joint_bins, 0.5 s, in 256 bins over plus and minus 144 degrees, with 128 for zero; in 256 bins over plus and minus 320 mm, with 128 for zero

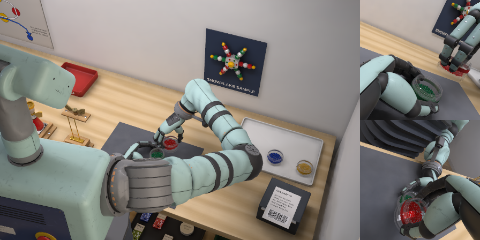R joints 48 49 -47 89 132 -102 -53, 426 -182 76, 1 0 -100, -55 84 -1, 42, tips 13 9 105, 19 64 105, 4 65 105. L joints 14 4 -50 87 -27 -22 126, 405 -140 20, 18 -92 -34, -98 -19 -1, 43, tips 13 -12 105, 17 -67 105, 4 -68 105. Torso joints 280. Base. Camera -420 -426 1154, 65 16 -74, 23 -97 -1

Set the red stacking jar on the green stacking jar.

131 123 124 127 130 122 125 86 128 129 128 128 127 128 128 128 128 128 128 128 128 128 128 128 89 128 128 128 128 128 128 128 128 128 128 128 128 128
